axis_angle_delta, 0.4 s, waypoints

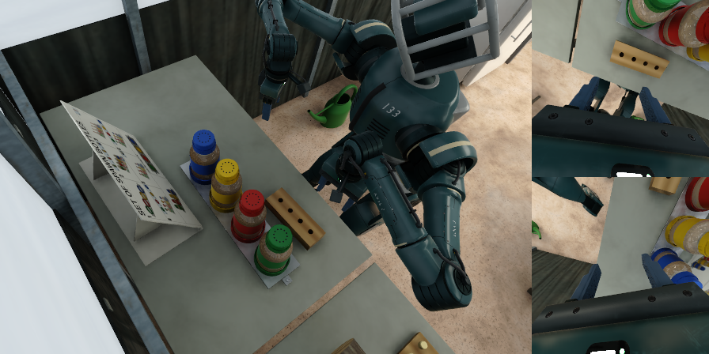R 368 -119 243, -1 0 -100, 63 78 0, 70. L 298 199 242, 0 0 -100, 52 -86 0, 70. Base. Camera 669 522 996, -25 -47 -85, -95 28 12

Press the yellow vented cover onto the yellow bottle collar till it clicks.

done
